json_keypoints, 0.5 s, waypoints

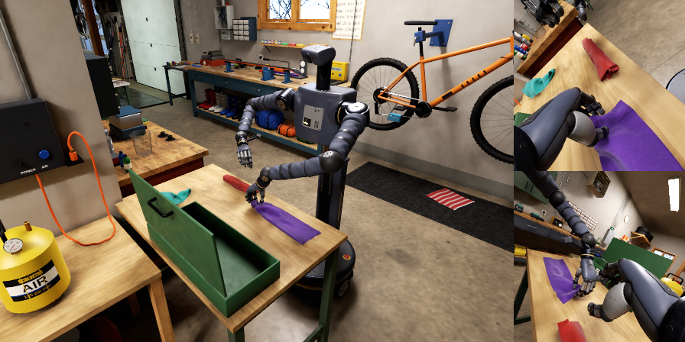R 382 -203 168, 22 58 -78, 57 57 59, 46, tips 15 17 124, 21 77 125, 4 78 126, -13 78 122, -27 80 110. L 468 -52 35, 0 9 -100, 0 100 9, 24, tips 15 -28 124, 21 -66 126, 4 -66 126, -13 -67 122, -28 -68 109. Base. Camera 1371 953 926, -59 -66 -46, -74 68 -2
{"right": {"points": [355.7, -273.1, 261.3, 363.7, -222.1, 148.1, 401.2, -184.4, 186.9], "thumb": [14.6, 16.7, 124.2], "index": [21.3, 77.4, 125.5], "middle": [4.1, 77.7, 125.5], "ring": [-12.9, 77.5, 121.5], "little": [-27.0, 79.8, 109.5]}, "left": {"points": [467.2, -62.7, 154.7, 467.7, -30.2, 37.1, 467.8, -73.9, 33.2], "thumb": [14.9, -27.5, 124.1], "index": [21.0, -66.3, 125.9], "middle": [4.0, -66.4, 125.5], "ring": [-12.6, -66.6, 121.8], "little": [-27.5, -68.3, 109.0]}, "base": [0.0, 0.0, 0.000]}

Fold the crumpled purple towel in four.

{"right": {"points": [355.7, -273.0, 261.4, 363.6, -222.1, 148.1, 401.3, -184.2, 187.0], "thumb": [14.7, 17.0, 124.2], "index": [21.2, 76.9, 125.5], "middle": [4.1, 77.0, 125.5], "ring": [-12.9, 77.7, 121.6], "little": [-27.0, 79.7, 109.5]}, "left": {"points": [467.6, -61.6, 178.0, 467.3, -27.2, 60.1, 467.3, -79.1, 56.5], "thumb": [14.8, -22.9, 124.8], "index": [21.0, -71.0, 125.9], "middle": [4.0, -70.0, 125.5], "ring": [-12.6, -71.3, 121.8], "little": [-27.5, -73.9, 109.0]}}
